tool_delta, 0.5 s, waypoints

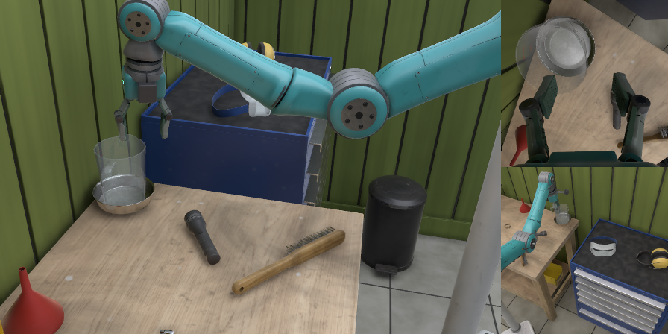R -192 459 944, -9 99 12, 95 5 31, 66. Camera 626, 2 49 87, 100 -3 0

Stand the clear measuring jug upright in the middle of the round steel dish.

R493499481500500500530
